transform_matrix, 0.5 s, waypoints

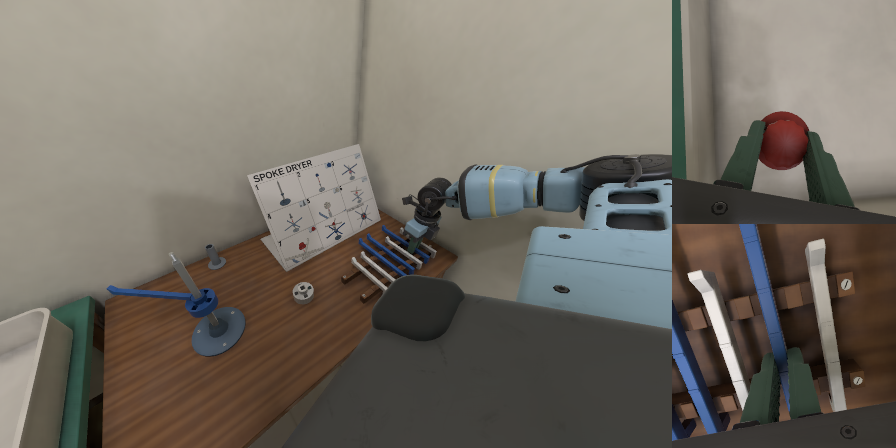R 328 -629 791, 8 -1 -100, -19 -98 0, 9. L 554 417 935, 37 -18 -91, -45 -89 -1, 34. Base. Head -50 38. Camera 179 -66 1297, 51 -60 -61, -76 -65 0
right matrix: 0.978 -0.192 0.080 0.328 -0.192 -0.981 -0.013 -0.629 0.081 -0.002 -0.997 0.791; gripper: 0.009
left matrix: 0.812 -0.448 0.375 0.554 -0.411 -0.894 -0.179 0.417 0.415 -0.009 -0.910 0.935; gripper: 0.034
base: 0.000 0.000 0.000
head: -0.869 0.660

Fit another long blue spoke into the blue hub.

right matrix: 0.983 -0.163 0.087 0.330 -0.162 -0.987 -0.020 -0.626 0.089 0.005 -0.996 0.815; gripper: 0.000
left gripper: 0.022
